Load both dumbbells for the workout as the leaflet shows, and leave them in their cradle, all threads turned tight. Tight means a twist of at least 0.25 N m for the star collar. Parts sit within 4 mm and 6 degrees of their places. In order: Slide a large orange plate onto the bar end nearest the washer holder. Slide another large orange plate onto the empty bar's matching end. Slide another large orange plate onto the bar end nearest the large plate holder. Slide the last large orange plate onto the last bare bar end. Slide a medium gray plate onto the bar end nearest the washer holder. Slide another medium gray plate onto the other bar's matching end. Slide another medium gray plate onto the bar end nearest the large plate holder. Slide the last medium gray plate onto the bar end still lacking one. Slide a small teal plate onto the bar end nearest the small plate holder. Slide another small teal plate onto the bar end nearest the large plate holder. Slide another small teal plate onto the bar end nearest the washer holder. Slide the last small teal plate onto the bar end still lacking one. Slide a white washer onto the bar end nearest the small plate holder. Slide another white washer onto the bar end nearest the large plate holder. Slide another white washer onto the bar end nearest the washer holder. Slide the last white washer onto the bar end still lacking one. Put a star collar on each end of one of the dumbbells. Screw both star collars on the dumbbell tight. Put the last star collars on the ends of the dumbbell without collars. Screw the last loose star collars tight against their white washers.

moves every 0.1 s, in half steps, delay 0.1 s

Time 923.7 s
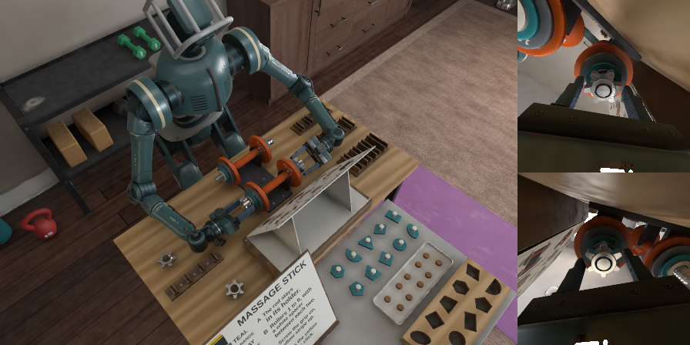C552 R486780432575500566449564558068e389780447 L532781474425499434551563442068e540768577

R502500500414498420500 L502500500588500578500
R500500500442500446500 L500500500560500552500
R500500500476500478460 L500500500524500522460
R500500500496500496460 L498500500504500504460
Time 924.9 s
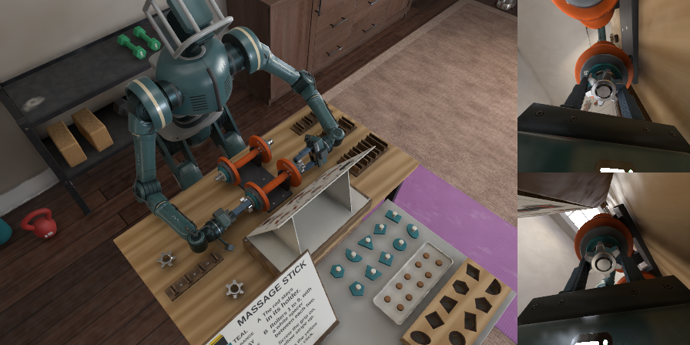C552 R486780433575499566462582543052e391781449 L532781474425500434538582457052e541766577

R502500500588502580500 L502498498410498420500
R502500500588502582500 L502498498410498418500
R502500500588502582500 L502498498410498418500
R502500500588502582500 L502498498410500420500
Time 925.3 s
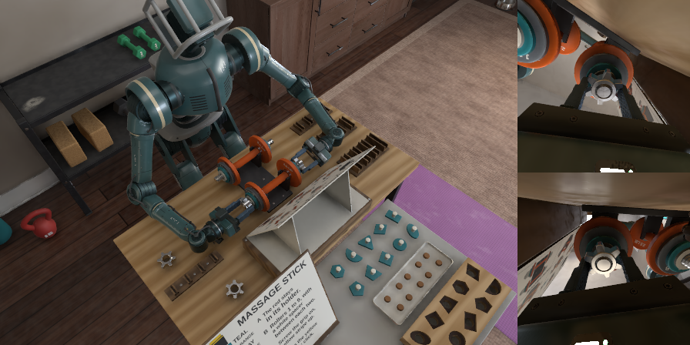C552 R486780433575499566435518574052e388779446 L531781474425500434565518426052e538770577

R502500500590502584500 L502498498410500418500
R502500500588502582500 L502498498410498420500e480516490
R502500500588502582500 L502498498410500418500
R502498500586502582500 L502498498410500420500
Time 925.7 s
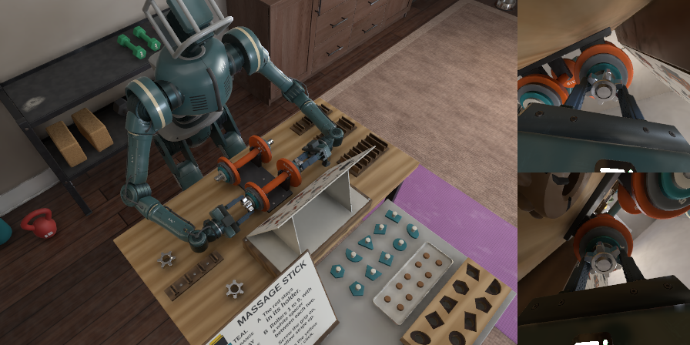C552 R487780433575498566455426549052e384774441 L531781474425500434544426450052e532775574

R502498500586500582500 L502498498410500420500
R502498500588500584500 L502498498410498418500
R500498500586500582500 L502498498412498420500
R500498500558500556500 L502498498438500444500
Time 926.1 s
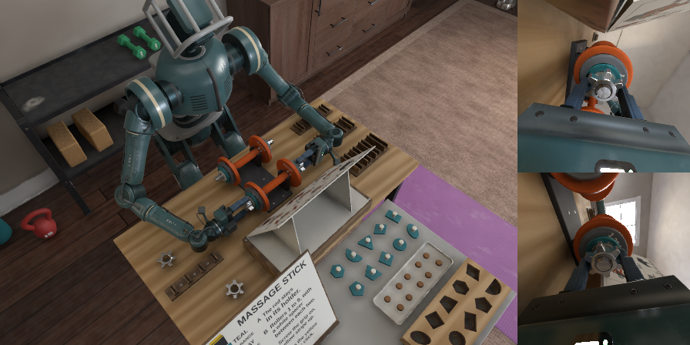C552 R487780433575498566502400495052e382770437 L531781474425500434497400503052e528778571

R500498500522500524516 L502498498474500476516
hold
R500502500
hold
